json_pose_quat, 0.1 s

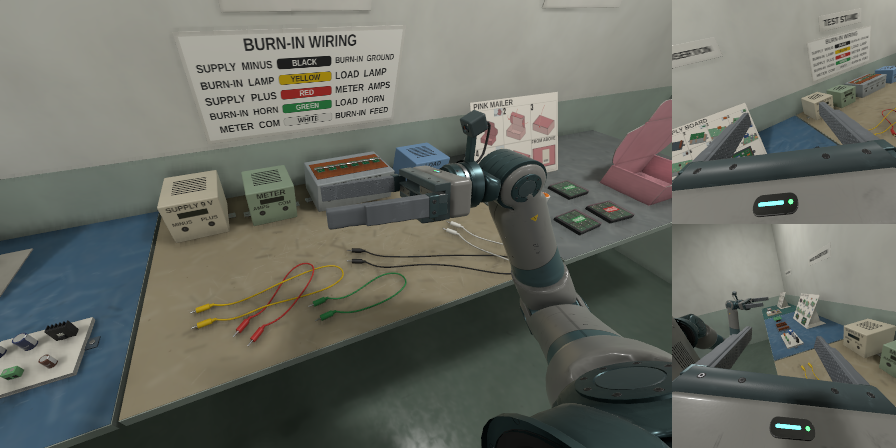R 415 -139 323, 24 97 -7, 90 -25 -35, 117. L 442 520 327, 91 -40 -7, -41 -90 -11, 128. Base. Head -22 40. Camera 132 -31 542, 71 -28 -65, -37 -93 0
{"right": {"position": [0.415, -0.139, 0.323], "rotation": [0.508, -0.648, -0.343, -0.452], "gripper": 0.117}, "left": {"position": [0.442, 0.520, 0.327], "rotation": [0.103, 0.706, -0.193, 0.674], "gripper": 0.128}, "base": [0.000, 0.000, 0.000], "head": [-0.381, 0.701]}

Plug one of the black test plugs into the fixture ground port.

{"right": {"position": [0.434, -0.157, 0.299], "rotation": [0.494, -0.674, -0.342, -0.430], "gripper": 0.077}}
